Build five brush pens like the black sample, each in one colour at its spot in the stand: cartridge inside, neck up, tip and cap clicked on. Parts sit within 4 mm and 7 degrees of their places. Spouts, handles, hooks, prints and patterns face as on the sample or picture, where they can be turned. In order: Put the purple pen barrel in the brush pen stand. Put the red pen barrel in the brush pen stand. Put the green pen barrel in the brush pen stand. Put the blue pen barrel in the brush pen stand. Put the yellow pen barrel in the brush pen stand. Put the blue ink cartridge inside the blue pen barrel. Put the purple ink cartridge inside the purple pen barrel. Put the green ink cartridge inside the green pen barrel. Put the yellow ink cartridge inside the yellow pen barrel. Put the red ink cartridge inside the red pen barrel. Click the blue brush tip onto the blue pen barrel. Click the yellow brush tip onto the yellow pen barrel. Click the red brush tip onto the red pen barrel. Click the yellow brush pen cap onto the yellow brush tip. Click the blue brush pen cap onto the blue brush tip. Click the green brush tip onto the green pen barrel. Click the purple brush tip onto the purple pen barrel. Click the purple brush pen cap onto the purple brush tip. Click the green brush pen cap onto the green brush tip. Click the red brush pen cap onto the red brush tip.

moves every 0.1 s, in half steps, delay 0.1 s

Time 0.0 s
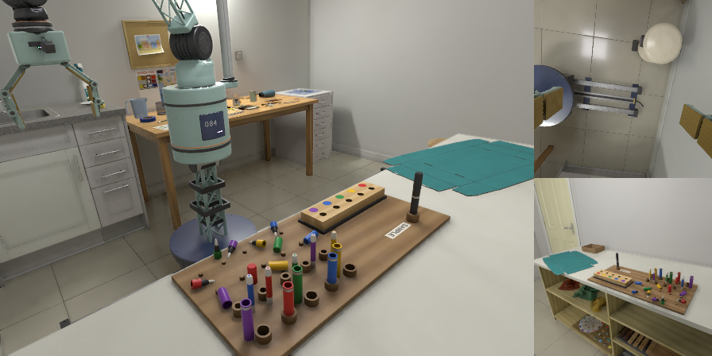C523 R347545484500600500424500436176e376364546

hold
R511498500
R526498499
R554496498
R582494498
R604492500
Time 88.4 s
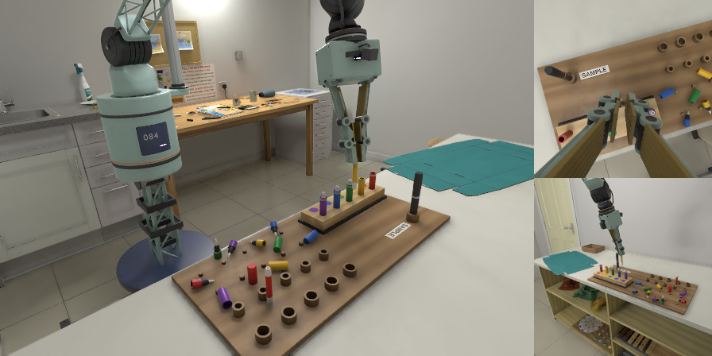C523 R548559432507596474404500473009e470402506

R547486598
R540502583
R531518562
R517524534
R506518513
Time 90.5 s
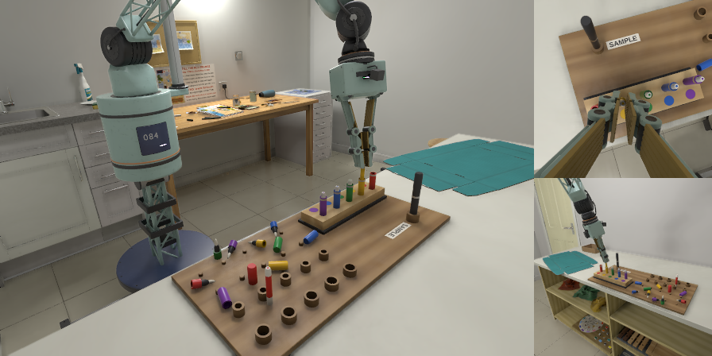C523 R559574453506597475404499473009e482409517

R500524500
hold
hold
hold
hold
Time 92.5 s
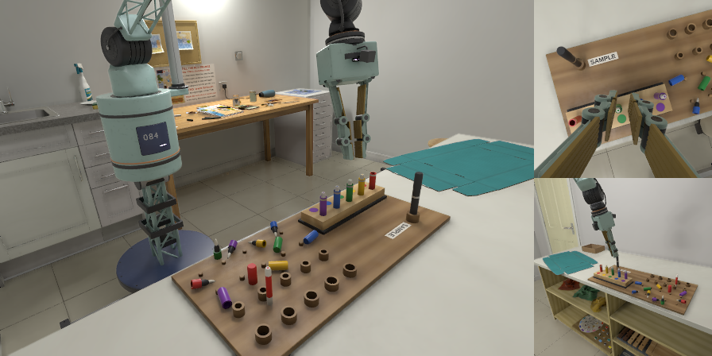C523 R547560437508597475404501472021e471400511

R435490410
R433498410
R435504409
R435510410
R435512410
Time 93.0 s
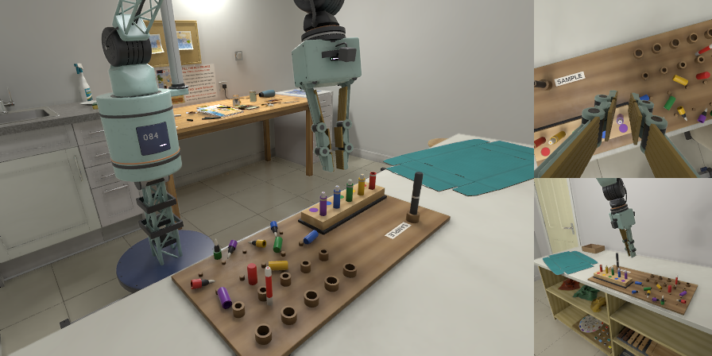C523 R531559414508597476404501472021e461400498

R435514410
R436518411
R436524411
R436524411
R436526411
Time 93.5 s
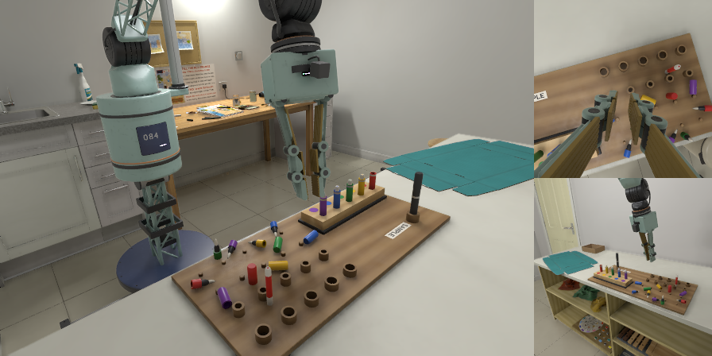C523 R514564391507597476404500472021e451406483

R436530413
R438534414
R441534417
R451534429
R463532448
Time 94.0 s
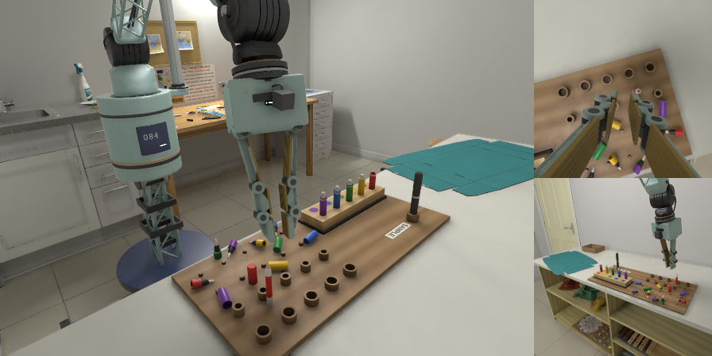C523 R499572369507597477404500472021e442416469

R479522469
R490514486
R497506497
hold
hold
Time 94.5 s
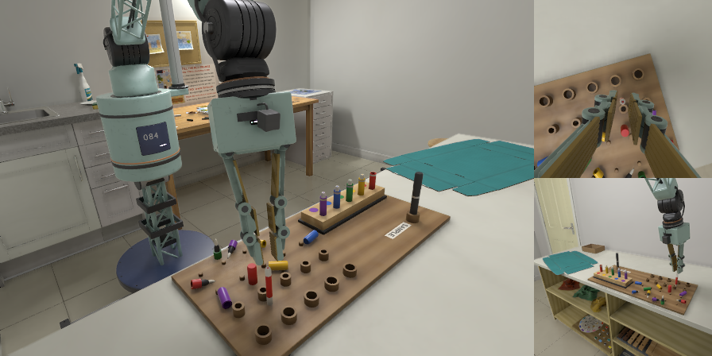C523 R495576364507597476404500472021e440422464

R500510500
R501520498
R501532498
R500534500
R500526500
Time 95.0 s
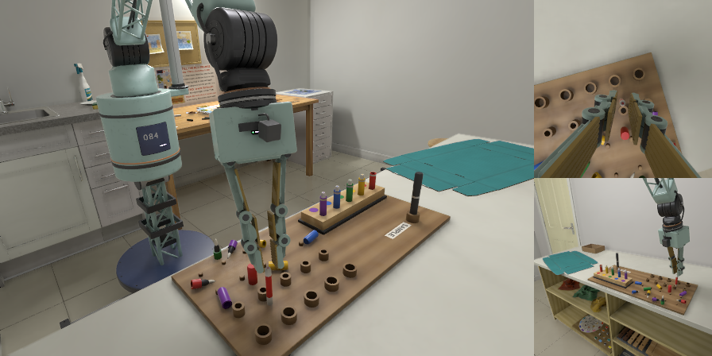C523 R495580363507597475404500473021e440424463

R500518500
hold
hold
hold
R500500500500500500488
hold
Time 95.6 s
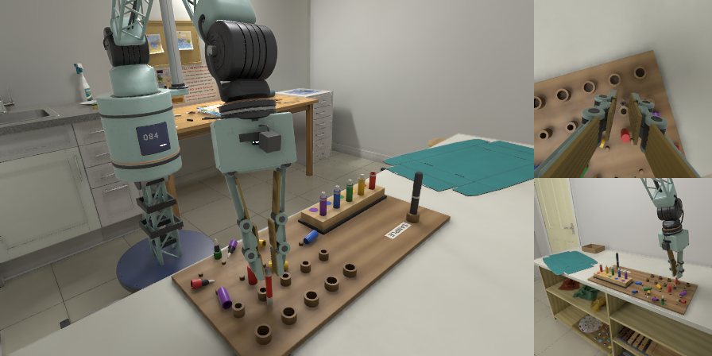C523 R495584364507597475404500473021e441426462

hold
hold
hold
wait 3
R500488500
R501474503
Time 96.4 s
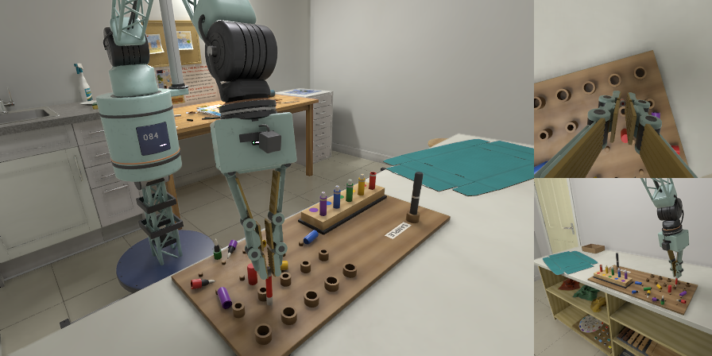C523 R495584363507597475404500473009e441427462

R512450515
R524436532
R543436556
R556446574
R564462583
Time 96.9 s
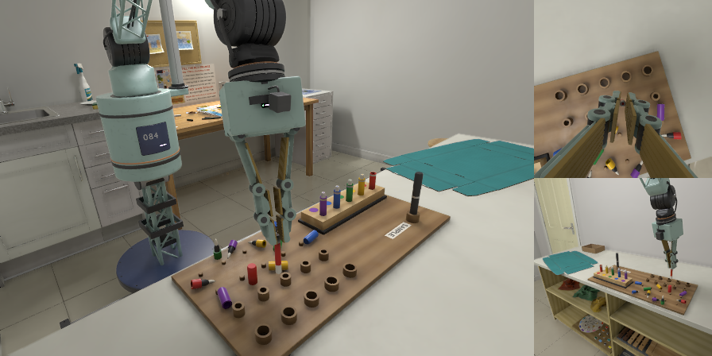C523 R501570372508596475404501473009e442417468

R565468585
R565468585
R566474588
R566476588
R566478588
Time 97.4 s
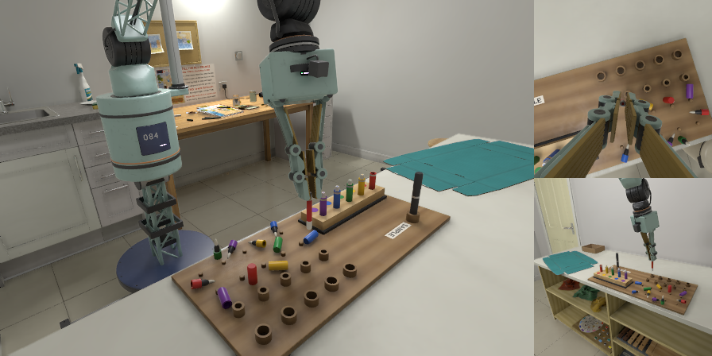C523 R516563391507596474404500473009e451406483

R567480586
R566480588
R566484588
R566486588
R566488588
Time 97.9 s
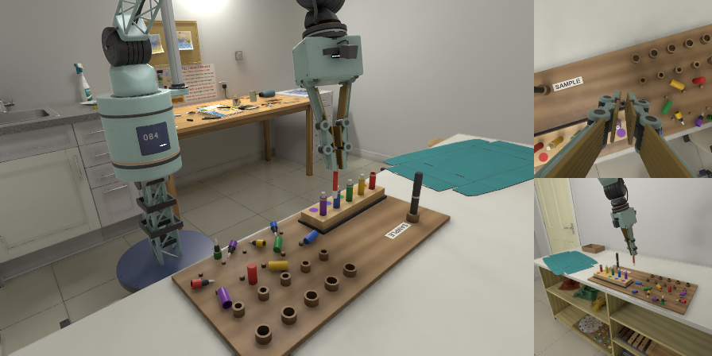C523 R534557416507596474404500473009e460400497

R566488588
R568490588
R568492588
R567498590
R567500590
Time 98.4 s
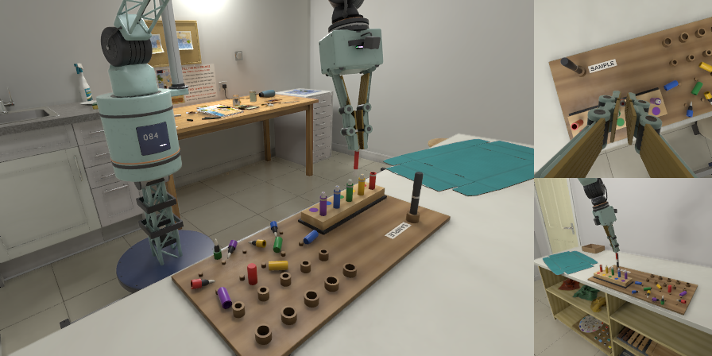C523 R551555439507596474404500473009e470398511

R568506588
R565512585
R553522570
R539524552
R520522526
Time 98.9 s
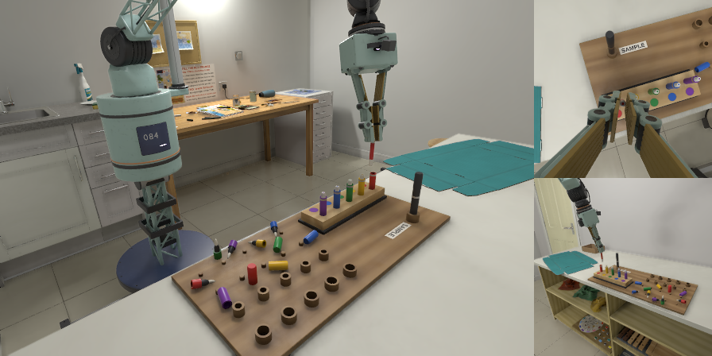C523 R567557459506596474404499473009e480401524

R507516511
R502508501
hold
hold
hold
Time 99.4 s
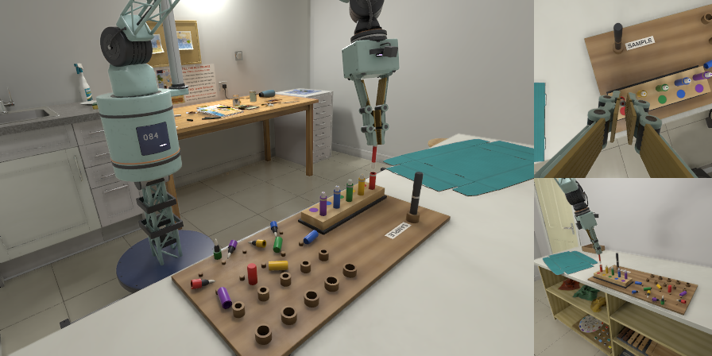C523 R569560462507597475404500473009e483403525

R500506500
R500512500
R502516501
R500516500
R500516500
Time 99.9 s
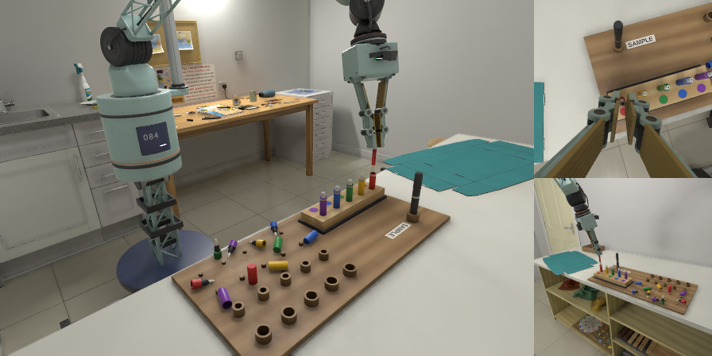C523 R569563462507597475404500473009e483404525

R501522498
R500538500
R500562500
R497586503
R497596503
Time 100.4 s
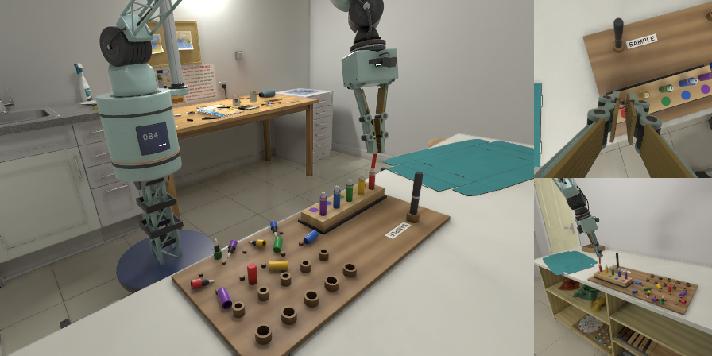C523 R569569462507597475404500473010e485407524

R500548500
R499514502
R502508501
R500504500
hold
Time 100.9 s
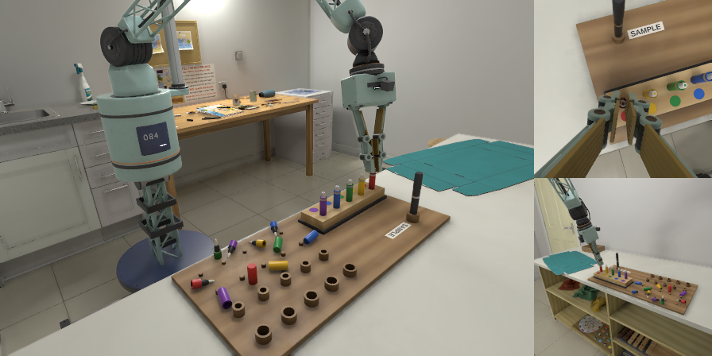C523 R569580462507597475404500473009e489415522

hold
R500500500500498500512
hold
R500500500500500500500
hold
hold
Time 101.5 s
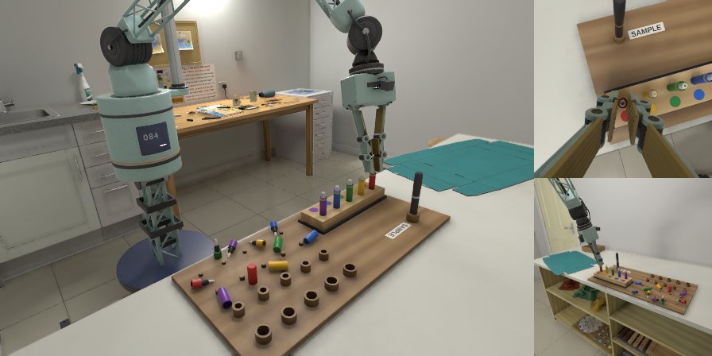C523 R569580462507597475404500472021e489415522

hold
hold
hold
hold
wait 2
R500488500500500500505
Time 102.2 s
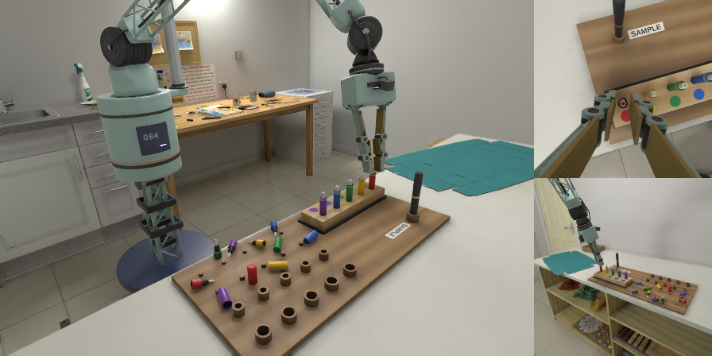C523 R569580462507597475404500472022e489415522

R496472499502500501500
R484442492512502502500
R470422483522504504500
R448426468534504506500
R428446459540504508500
